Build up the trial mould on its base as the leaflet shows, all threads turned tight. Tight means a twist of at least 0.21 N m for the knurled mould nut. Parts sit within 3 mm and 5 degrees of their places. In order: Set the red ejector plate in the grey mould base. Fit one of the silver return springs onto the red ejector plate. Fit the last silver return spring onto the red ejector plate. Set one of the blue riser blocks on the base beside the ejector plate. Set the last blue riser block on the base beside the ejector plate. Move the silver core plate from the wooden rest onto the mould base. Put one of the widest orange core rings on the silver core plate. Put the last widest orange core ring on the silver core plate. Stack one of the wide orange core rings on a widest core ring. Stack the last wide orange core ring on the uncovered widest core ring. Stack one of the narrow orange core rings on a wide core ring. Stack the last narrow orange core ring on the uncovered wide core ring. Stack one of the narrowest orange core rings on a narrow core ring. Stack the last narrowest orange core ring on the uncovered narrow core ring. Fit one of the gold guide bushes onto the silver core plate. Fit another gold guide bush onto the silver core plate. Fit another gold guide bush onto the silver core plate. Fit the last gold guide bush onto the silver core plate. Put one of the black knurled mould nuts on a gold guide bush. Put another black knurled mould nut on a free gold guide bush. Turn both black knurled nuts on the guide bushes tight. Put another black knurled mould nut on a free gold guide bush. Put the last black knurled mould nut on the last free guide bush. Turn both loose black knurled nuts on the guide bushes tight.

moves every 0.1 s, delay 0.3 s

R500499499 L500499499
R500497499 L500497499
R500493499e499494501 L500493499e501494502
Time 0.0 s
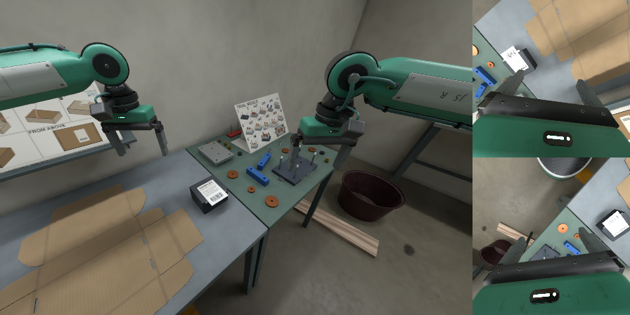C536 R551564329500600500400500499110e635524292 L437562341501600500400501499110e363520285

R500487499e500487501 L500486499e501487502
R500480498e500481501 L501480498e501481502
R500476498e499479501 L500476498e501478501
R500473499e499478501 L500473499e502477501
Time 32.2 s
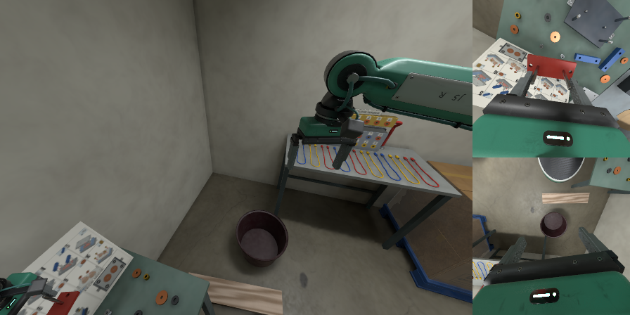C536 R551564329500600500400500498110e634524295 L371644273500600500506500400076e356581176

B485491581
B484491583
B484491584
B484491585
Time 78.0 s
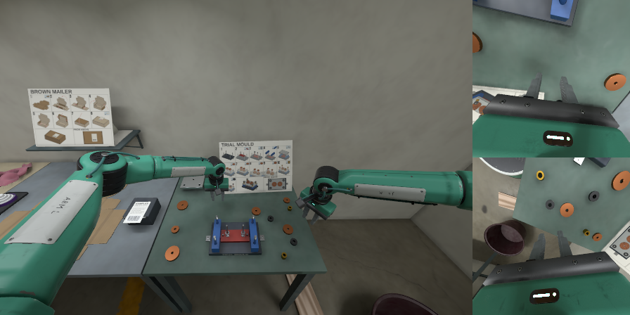C535 R572641341500600501441499581026e644553292 L479661382500600499400500498038e412569329

B547497533
B550497535
B550496536
B549497536
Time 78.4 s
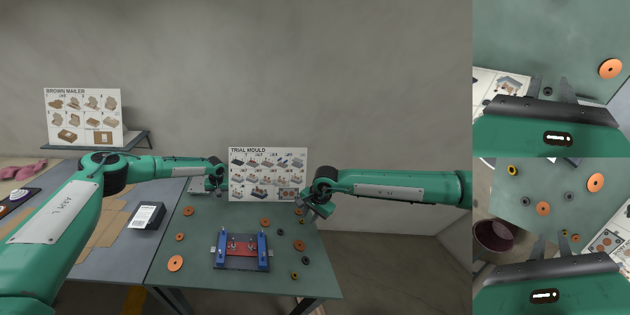C536 R572641340500600500441500581026e643553291 L479662382500600499400500498038e412569328

B545497533
B539497528
B531497523
B522498516
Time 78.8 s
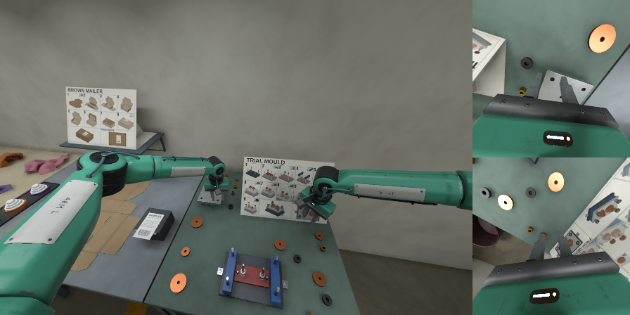C536 R572641340500600500441500581026e644553290 L479662381500600499400500498038e412568327

B512499509
hold
hold
hold
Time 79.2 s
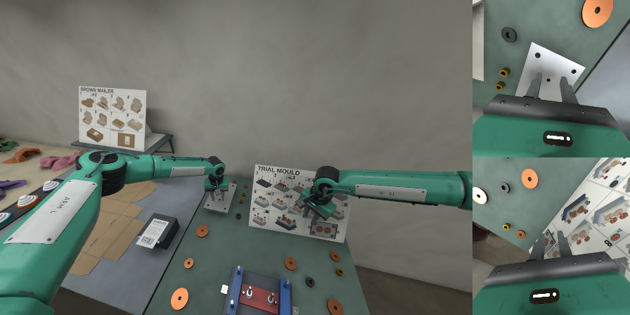C536 R572641339500600500441500581026e644553289 L479661381500600499400500498038e412568326

hold
hold
hold
hold
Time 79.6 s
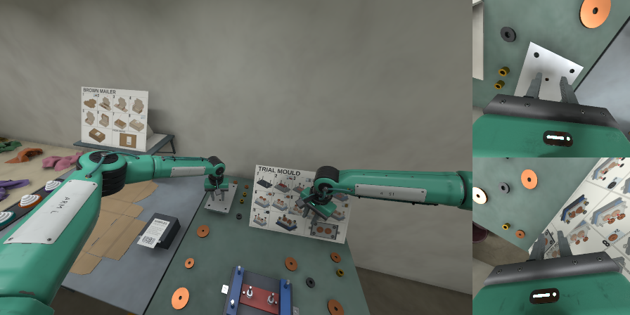C536 R572641340500600500441500581026e644553291 L479661382500600499400500498038e412568328

hold
R498492499 L497499501501506500500
R495486500500501500500 L494500504501514500500
R480483501502504502500 L490501508502525499500
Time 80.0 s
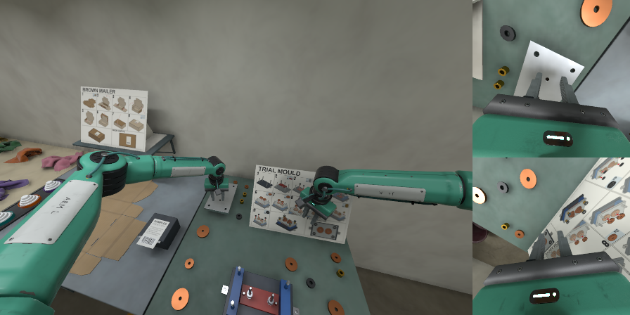C536 R572641340500600500441500581026e644553290 L479661381500600499400500498038e412568327

R464485503503508504474 L487501511504535499532
R449490505504512505500e477497528 L484501513504541498500e493503498
R440496506506514506500e470498534 L484501513504544498500
R438498509507515506500 L484501514504545497500
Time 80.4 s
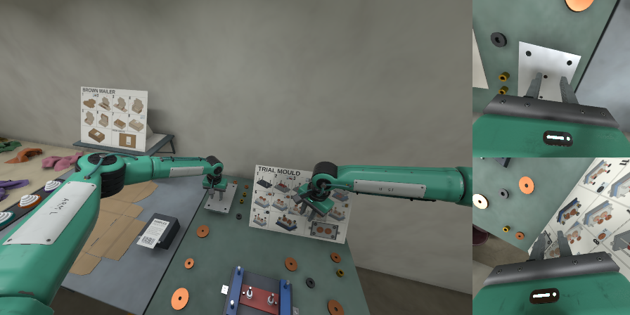C536 R564635341497600503446496584021e641551293 L475662385501600502406500533046e409570327

R439499512507515506500 L485501514503545497500
R442499519507516506500 L485501512502544497500
R445498527508516506500e458505532 L485500512502544496500e498512498
R450499535509516506500e457505529 L486501511501543496500e503512499
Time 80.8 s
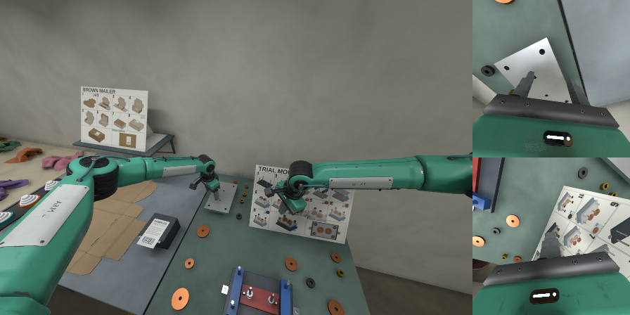C536 R539634345490599513466485593000e628551308 L469663392508600505446500584070e406572325

R456498542509517505500e457507524 L487500511500540496500e509512500
R463498548509517504500e458507522 L491500507500530497500
R468499552509516504500 L495499504500519498500
R472505553509515503500 L497499500500509499500
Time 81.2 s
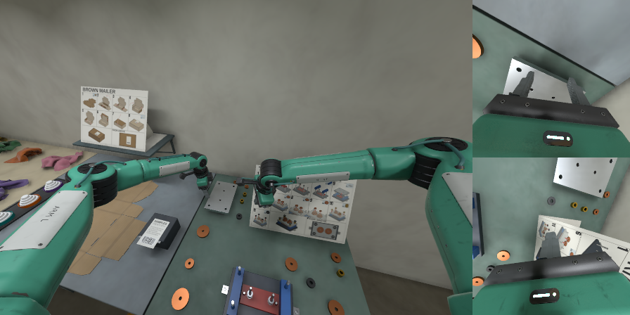C536 R517634360488596527492472596000e609554321 L463664397516599498506501600070e406577324

R476514550508514502500 L499499499501503500500
R482530540507511502500
R489544527506507501500 L500499499500500500500
R496550514503504500500e478531503
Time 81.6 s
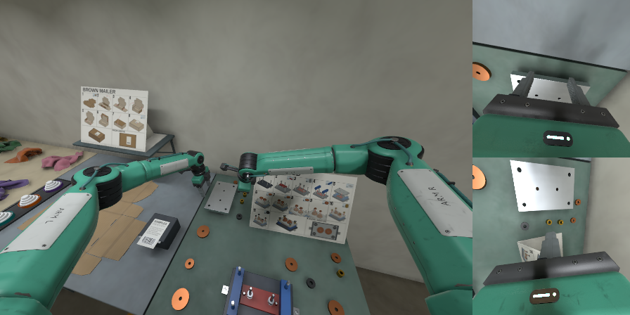C536 R504637382491591540515462591000e592559328 L461664398517598496524500597070e407578324

R501547505
R503535500501500500500
R502521498
R502509499
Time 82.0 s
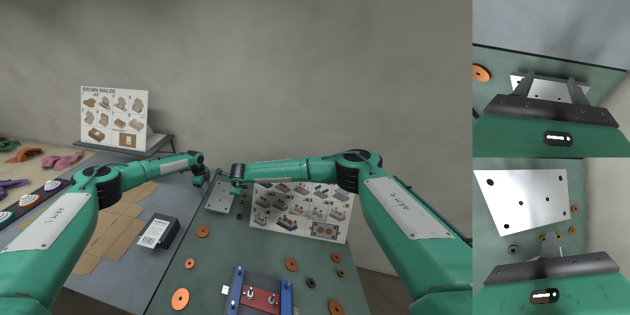C536 R500656390493589544522458588000e582571329 L461663398517598496524500597070e407578324

hold
hold
hold
hold
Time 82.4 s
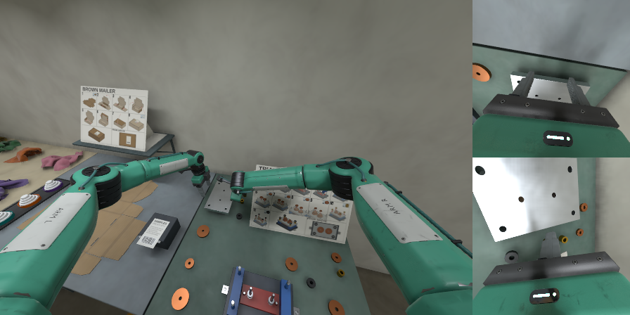C536 R501662390493589545522458588000e581575329 L461663398517598496524500597070e407578324

hold
R502499499 L502498498
R503499499
L502499499
L501499499
hold
L500499499
